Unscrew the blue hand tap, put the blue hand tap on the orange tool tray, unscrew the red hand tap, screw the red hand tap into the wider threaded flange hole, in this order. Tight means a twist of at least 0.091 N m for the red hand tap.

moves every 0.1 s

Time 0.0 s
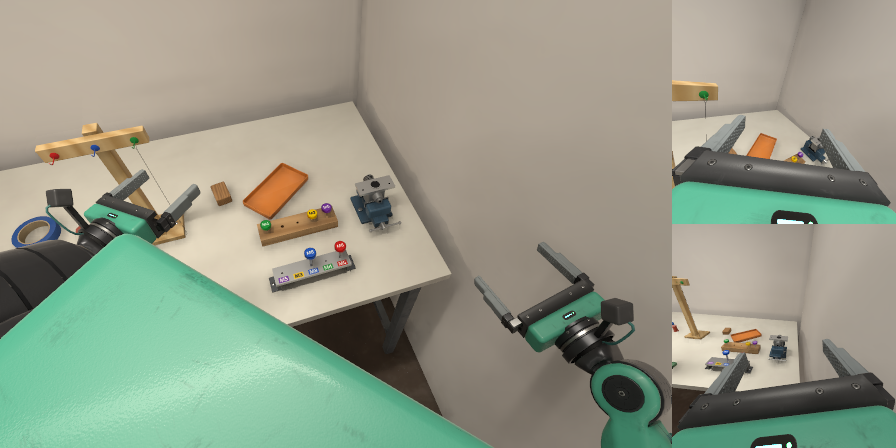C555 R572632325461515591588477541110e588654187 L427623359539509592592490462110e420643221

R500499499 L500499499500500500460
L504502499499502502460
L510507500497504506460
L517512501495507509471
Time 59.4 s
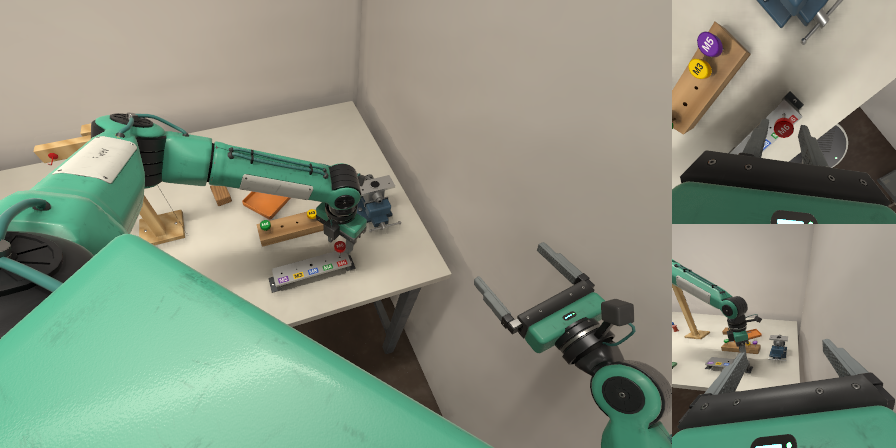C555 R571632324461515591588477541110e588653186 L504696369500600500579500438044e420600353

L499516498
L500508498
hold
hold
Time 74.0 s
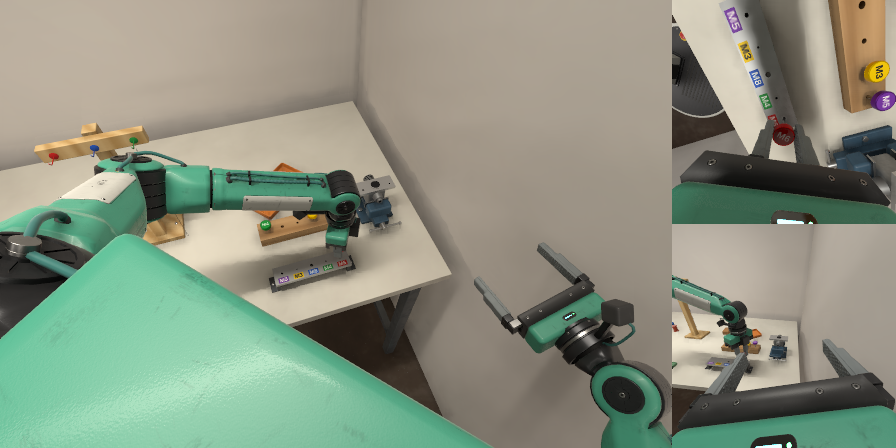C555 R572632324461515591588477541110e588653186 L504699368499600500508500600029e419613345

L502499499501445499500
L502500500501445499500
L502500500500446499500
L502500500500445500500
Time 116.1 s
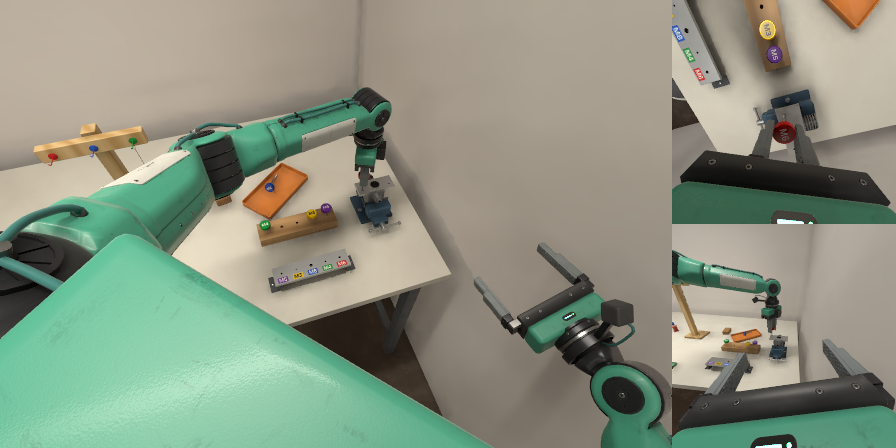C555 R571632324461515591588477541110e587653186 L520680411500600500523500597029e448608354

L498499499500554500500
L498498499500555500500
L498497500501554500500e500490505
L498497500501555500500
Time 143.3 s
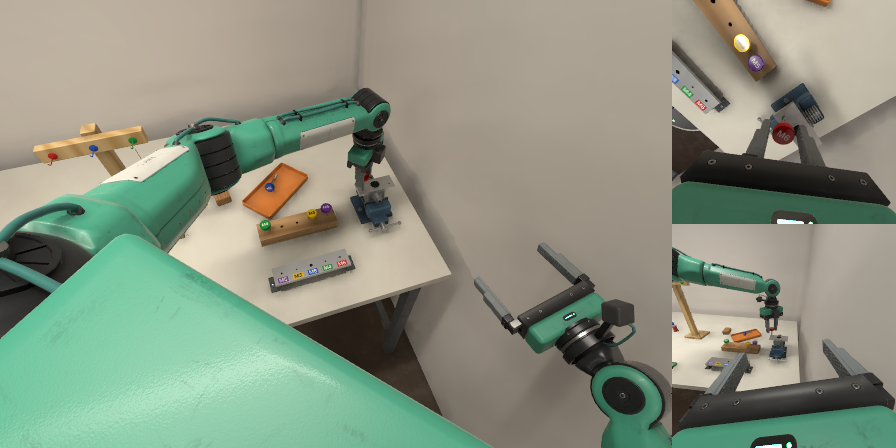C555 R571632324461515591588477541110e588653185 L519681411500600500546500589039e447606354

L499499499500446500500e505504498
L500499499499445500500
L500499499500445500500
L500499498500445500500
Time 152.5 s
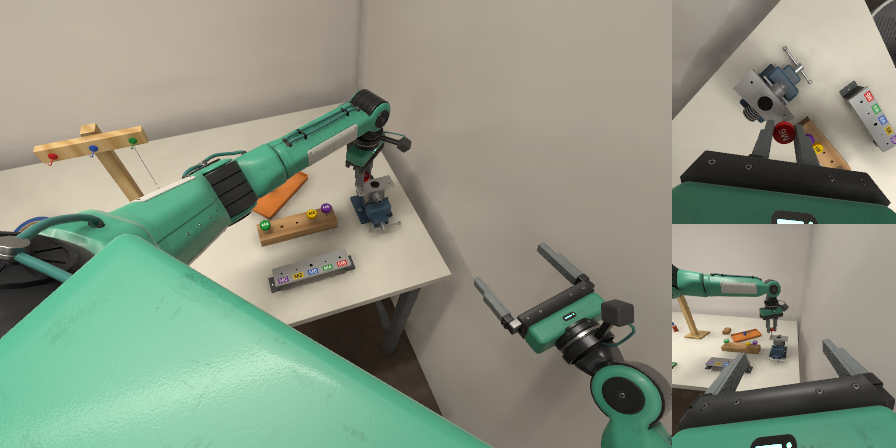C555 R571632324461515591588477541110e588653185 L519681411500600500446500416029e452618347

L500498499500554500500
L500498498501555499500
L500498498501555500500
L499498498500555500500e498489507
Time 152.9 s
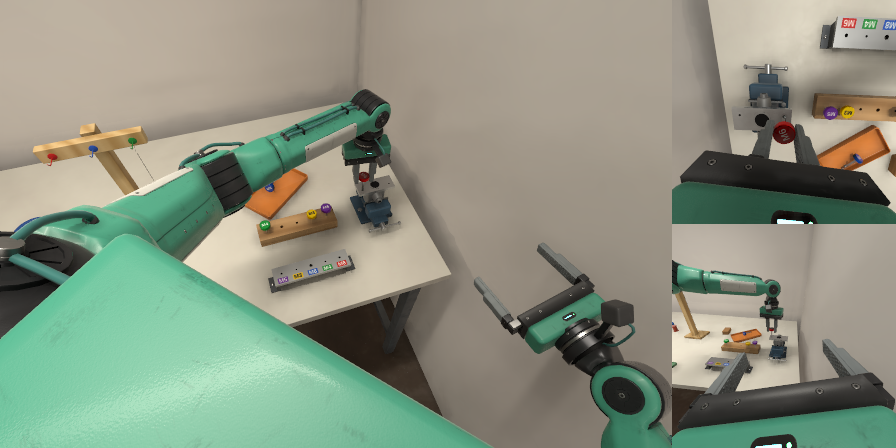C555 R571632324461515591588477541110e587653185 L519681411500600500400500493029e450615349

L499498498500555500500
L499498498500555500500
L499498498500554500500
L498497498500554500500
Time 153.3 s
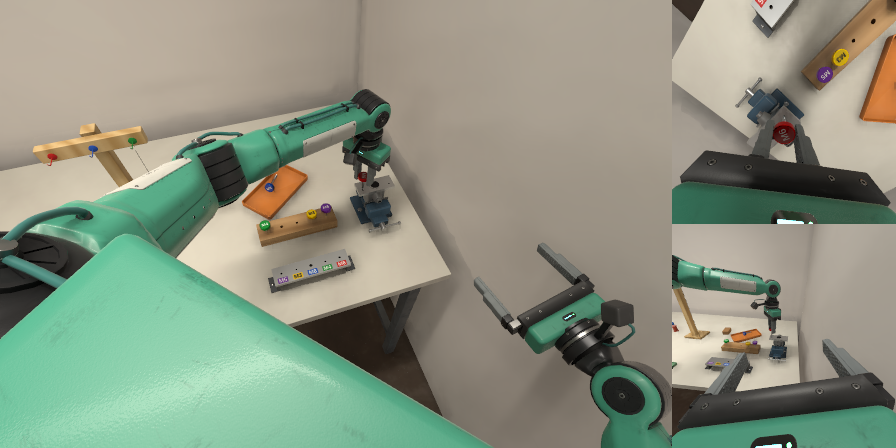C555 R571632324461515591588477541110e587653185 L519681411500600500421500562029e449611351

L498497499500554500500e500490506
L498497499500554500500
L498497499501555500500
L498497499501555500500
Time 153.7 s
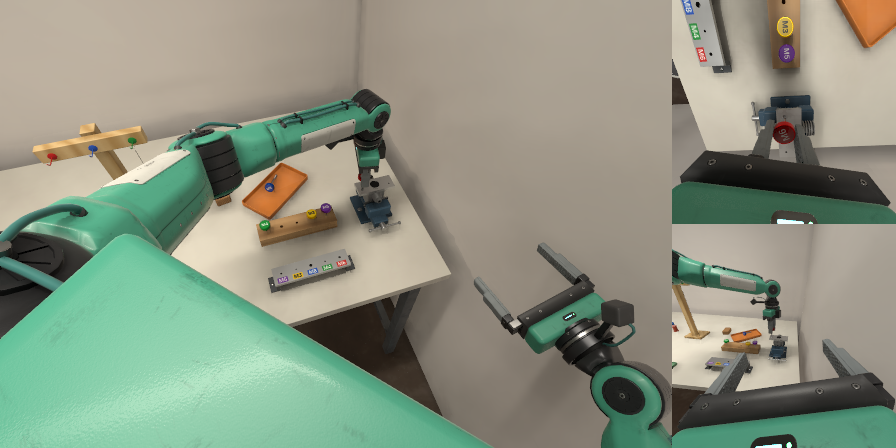C555 R571632324461515591588477541110e587653185 L519681411500600500503500600029e448608353

L498497500501555500500
L498497500501555500500e502490505
L498497500501554500500
L498497501501555500500
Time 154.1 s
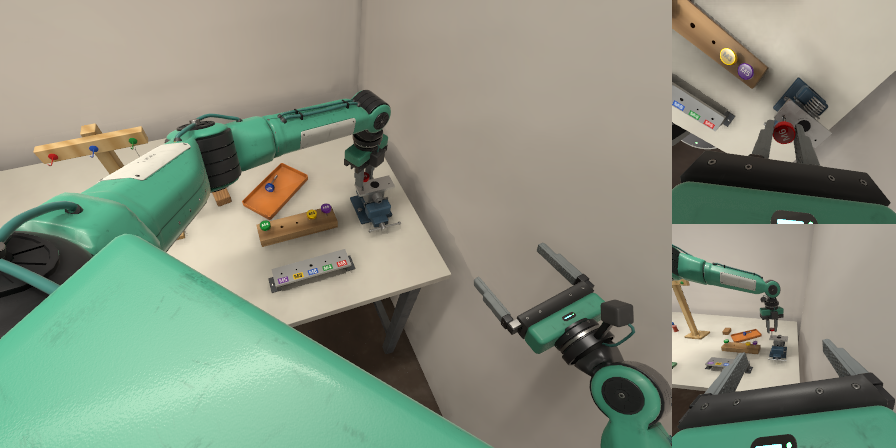C555 R571632324461515591588477541110e587653185 L519682411500600499576500565029e447605355

L498497501501555500500
L498497501501554500500
L498497501501555500500
L499497501501554500500e502492504
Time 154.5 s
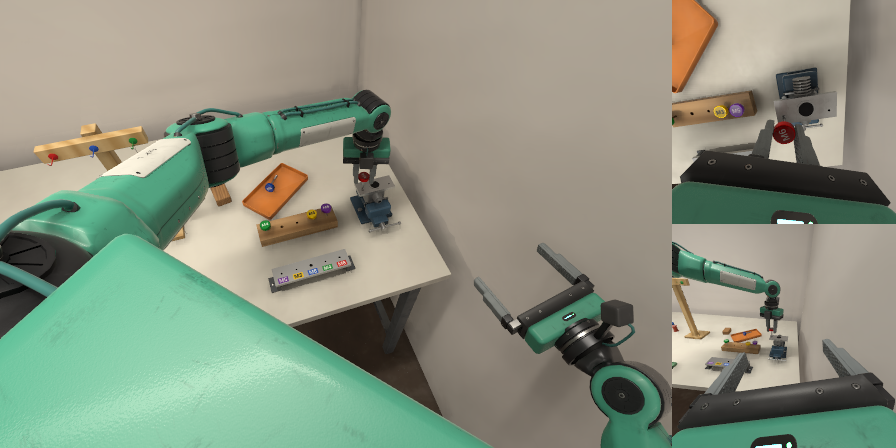C555 R571632324461515591588477541110e587653185 L519682411499600499599500488029e447603356

L499497502501550499500
L499497501501532499500
L499497501501511500500
hold
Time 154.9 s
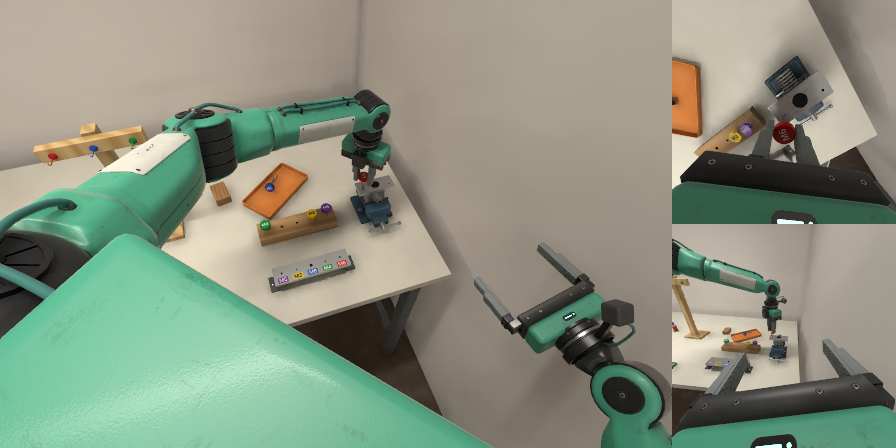C555 R571632324461515591588477541110e587653185 L519682411500600499587500451029e447601357

hold
L500497501501476500510
L500497501500453500500
L499498500500444500500
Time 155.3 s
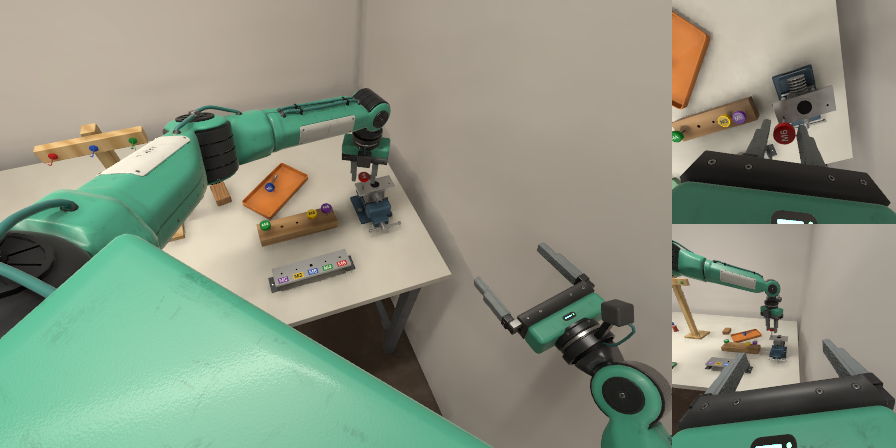C555 R571632324461515591588477541110e587653185 L519681411500600499600500493039e447602357

L499499499500444500500e503504498
L500499498500445500500
L500499499500445500500
L500499498500445501500
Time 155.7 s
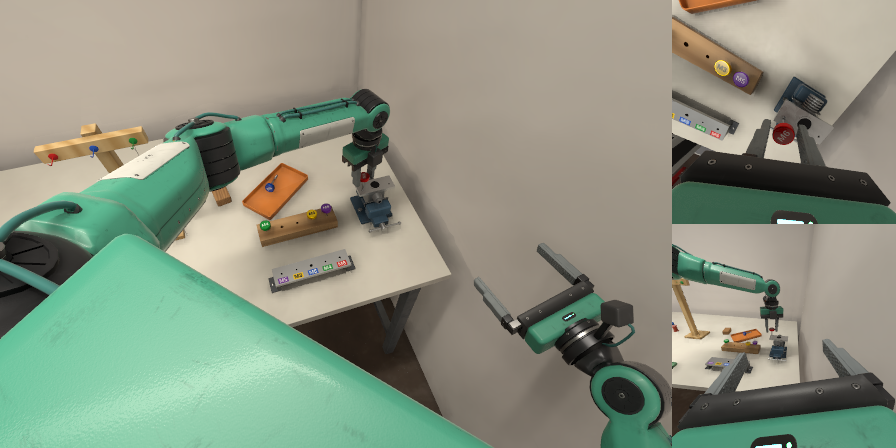C555 R571632324461515591588477541110e588653185 L519681412500600500571500570039e447605355

L500499499500445501500
L500499499500445500500
L499499499500446500500e503504498
L499499498500446500500
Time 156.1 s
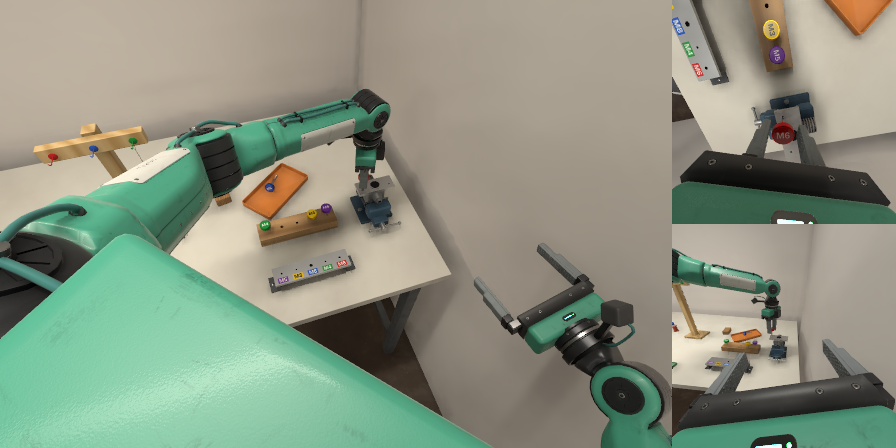C555 R571632324461515591588477541110e587653185 L519681412500600500497500600039e448607354

L499499499500445500500
L500499498500445500500
L500499499500445500500
L500499498500445500500
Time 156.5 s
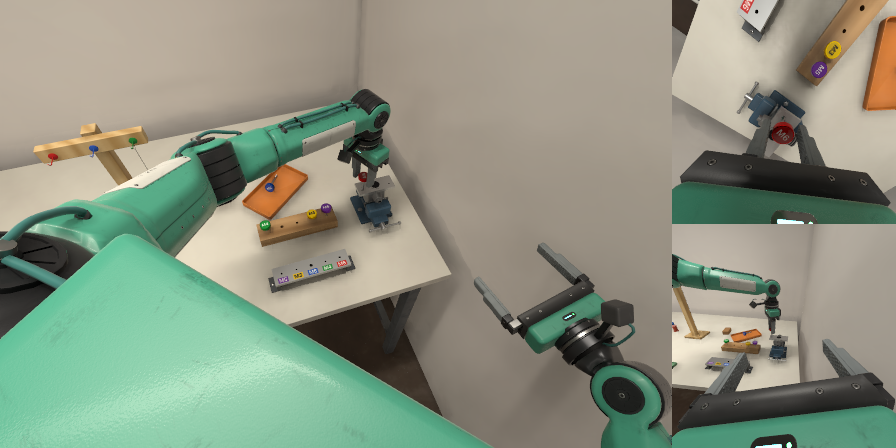C555 R571632324461515591588477541110e587653185 L519681412500600500424500565039e448611352

L500499499500445500500e506505497
L500499499499445500500
L499499499500445500500
L499500498500445500500
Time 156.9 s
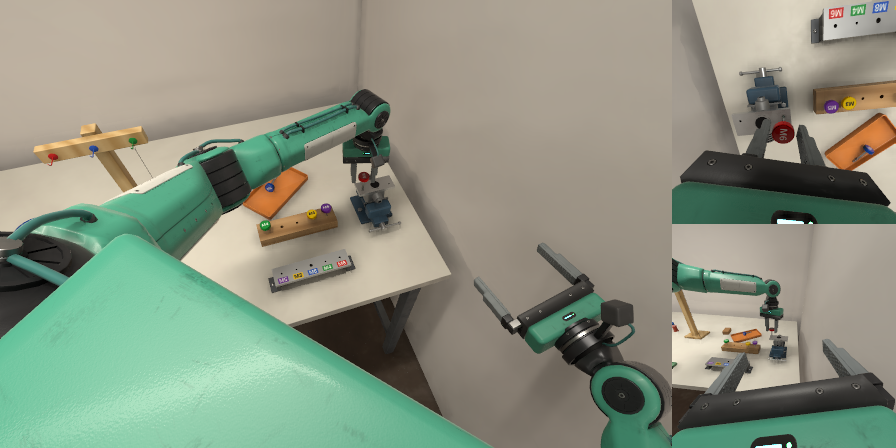C555 R571632324461515591588477541110e587653185 L519681412500600500401500486039e450614350

L500499498500445500500
L500499498500446500500e507506496
L500499499500446500500
L500499499500445500500
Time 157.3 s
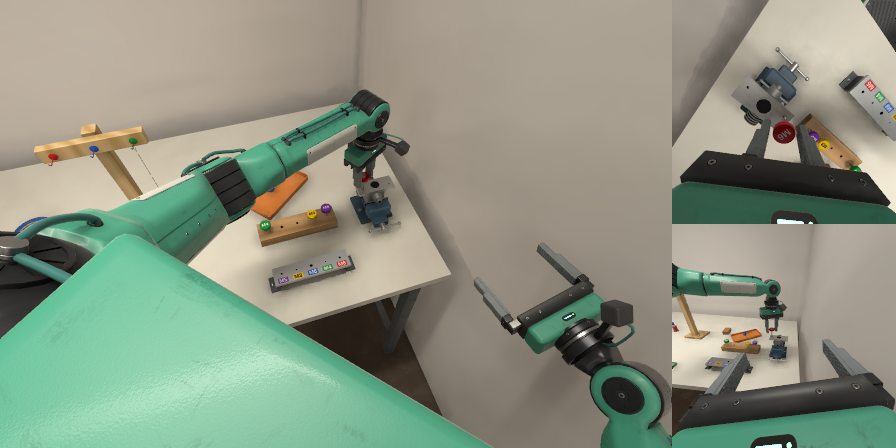C555 R571632324461515591588477541110e587653185 L519682411500600500443500418039e452618348

L499499498500445501500
L499499499500445501500
L500499498500445500500e508507495
L500499499500445500500
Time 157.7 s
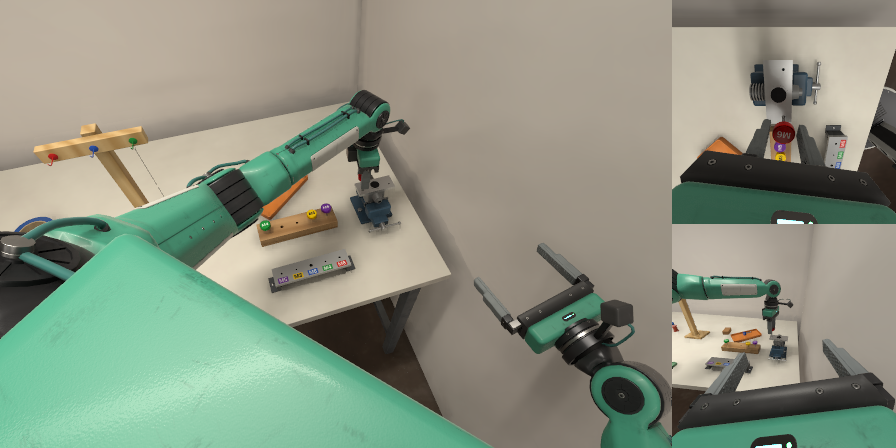C555 R571632324461515591588477541110e587653185 L519681411500600500523500403039e454621345

L500499499500450500496
L500500498500468500500
L499499499501494501488
L500498499501523500500
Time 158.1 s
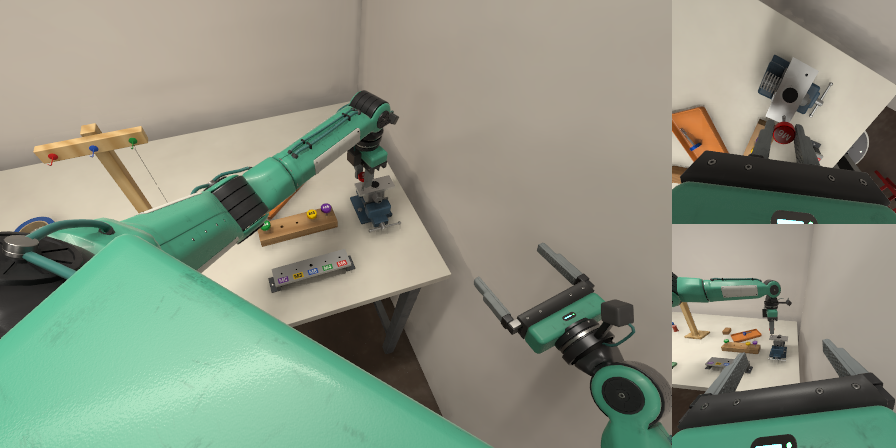C555 R571632324461515591588477541110e587653185 L519681411500600500552500414029e456624343

L500498500500544500500e495489509
L500498499500553500500
L500498499500555500500
L500498499500555499500
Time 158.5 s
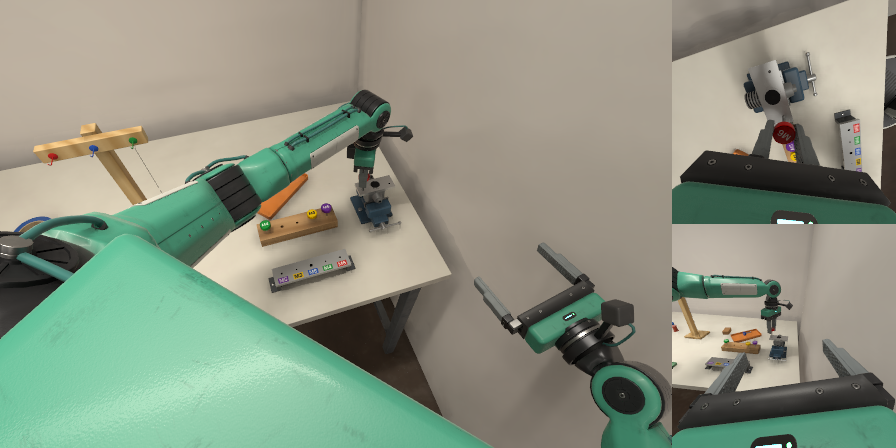C555 R571632324461515591588477541110e588653185 L519681411500600500475499403029e454620346

L500498499500555499500
L500498499501555500500e496489508
L500498499501555500500
L500498499500554500500
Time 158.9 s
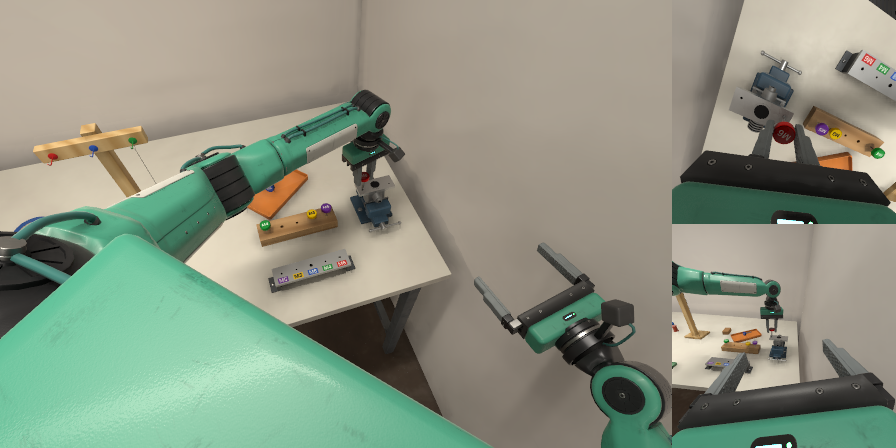C555 R571632324461515591588477541110e588653185 L519682412500600500412500453029e451616348

L499497498500555500500
L499497498500555500500
L499497498500554500500e499489507
L499497498500555500500
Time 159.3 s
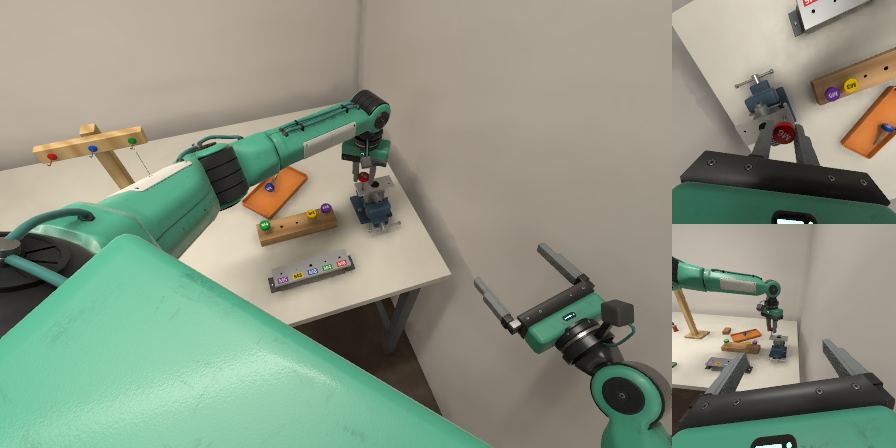C555 R571632324461515591588477541110e587653185 L519682411500600500406500534029e449613351

L499497498500554500500
L499497499500555500500
L498497499500555500500
L498497499500555500500
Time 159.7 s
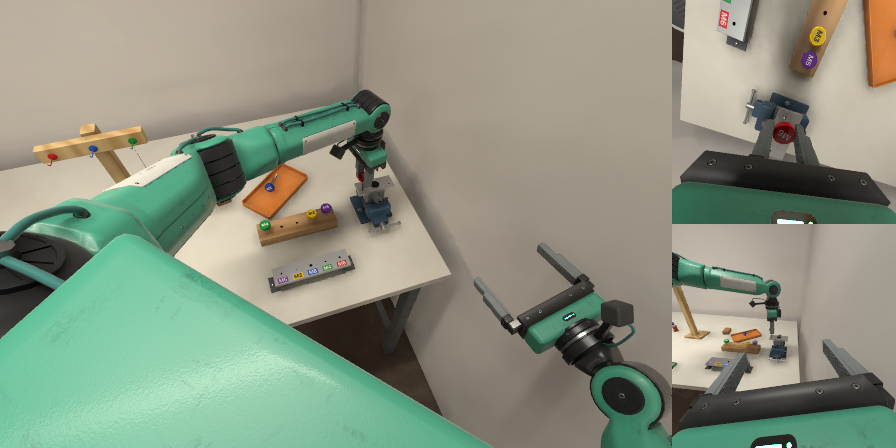C555 R571632324461515591588477541110e587653185 L519682411500600499462501592029e448610352

L498497499501555500500e500490506
L498497500501555500500
L498497500501555500500
L498497500501554500500
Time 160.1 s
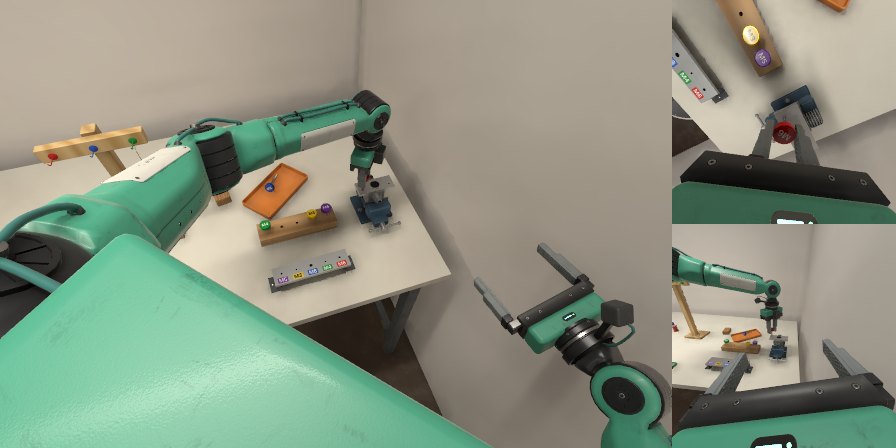C555 R571632324461515591588477541110e587653185 L519682411500600500543500590029e447606354

L498497500501554500500
L498497501501555500500
L498497501501554500500e503491505
L498497501501555500500
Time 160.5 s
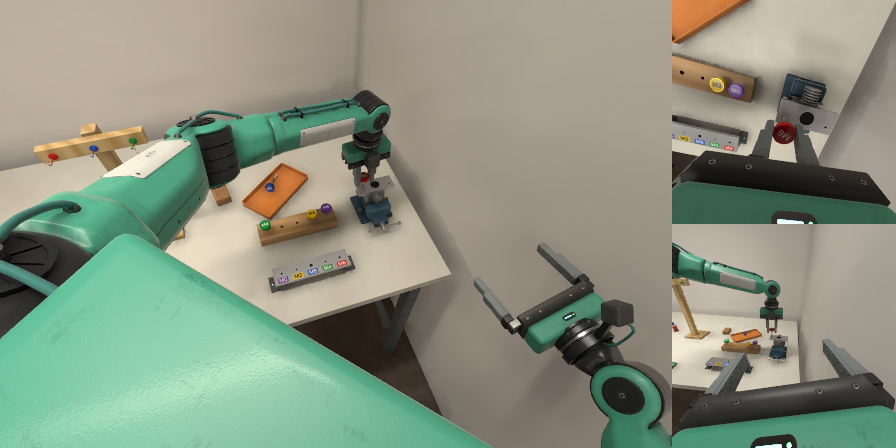C555 R571632324461515591588477541110e587653185 L519682411500600499592500539029e447604356

L498497501501555500500
L499497501501554500500
L499497501501551500500
L499497501501532500500
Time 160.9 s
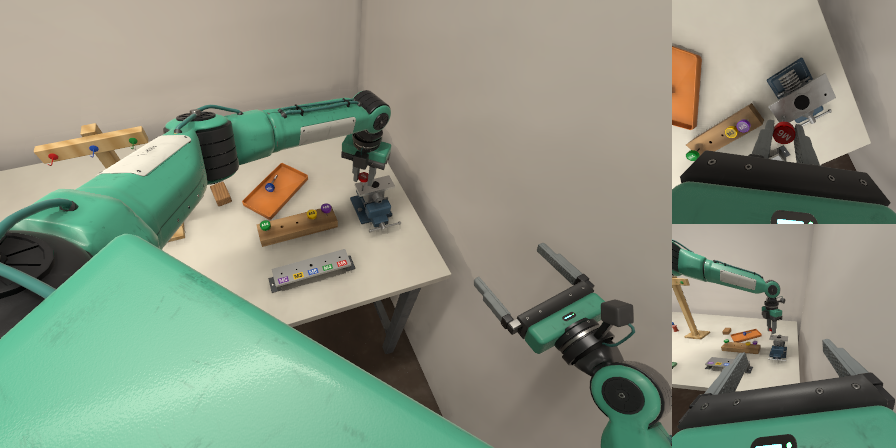C555 R571632324461515591588477541110e587653185 L519682411500600499589500455029e447602357

hold
hold
hold
L500497501500480500510
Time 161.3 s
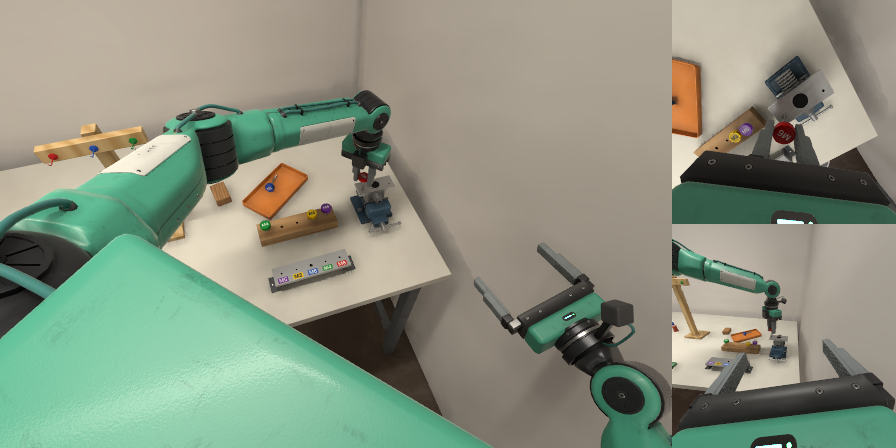C555 R571632324461515591588477541110e587653185 L519682411500600499587500451029e447602357

L500497501500459500500e503501499
L500498499500451500500
L499498499501451500500
L500499499500452500500
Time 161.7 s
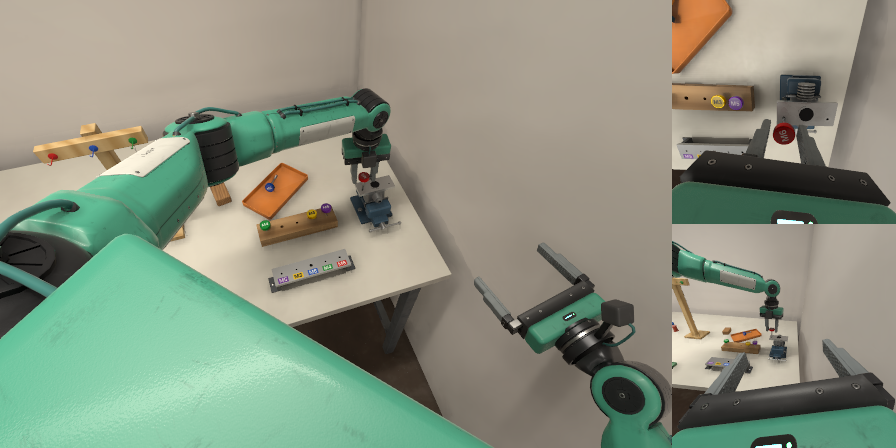C555 R571632324461515591588477541110e587653185 L519681412500600500597500525039e447603356

L499500499500452500500
L500499498500451500500
L500499498500452500500e504503499
L500499498500452500500
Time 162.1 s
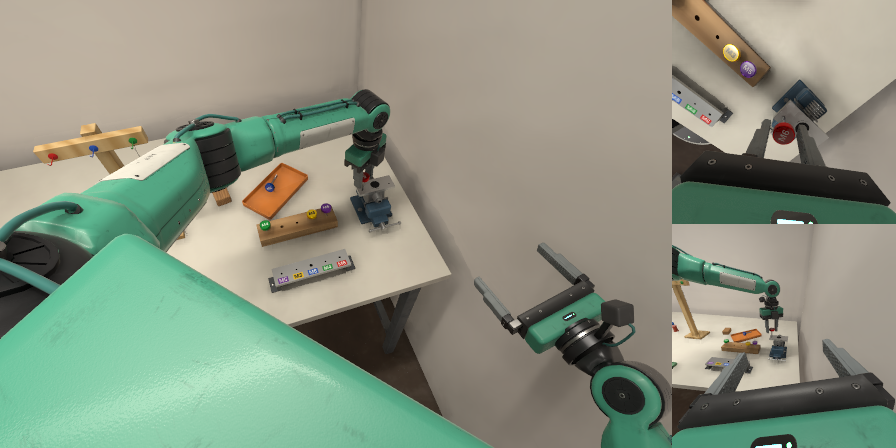C555 R571632324461515591588477541110e587653185 L519682411500600500555500584039e447605355

L499498499500452501500
L499499499500452501500
L500499499500456500500
L500499499500472500500
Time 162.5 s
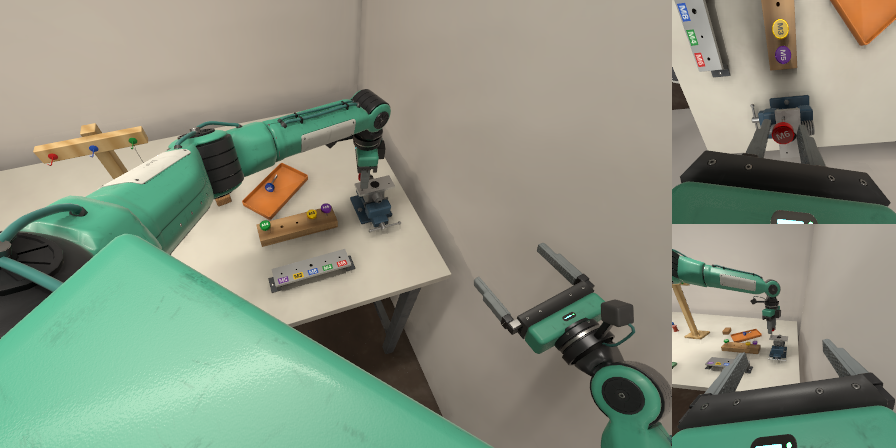C555 R571632324461515591588477541110e587653185 L519681412500600500496500600039e448608354

L500499499500490500500
hold
L499499499500500500484
hold
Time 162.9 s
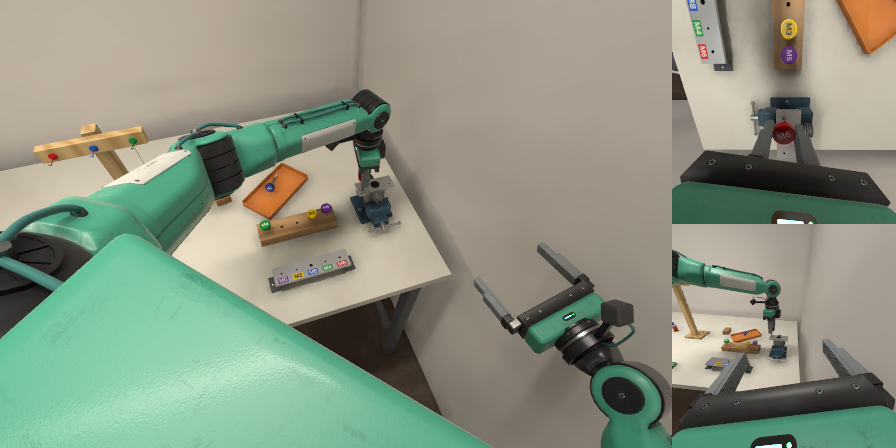C555 R571632324461515591588477541110e587653186 L519682411500600500487500599029e448608354

hold
hold
L500499500500504500500
L500499500501521500500
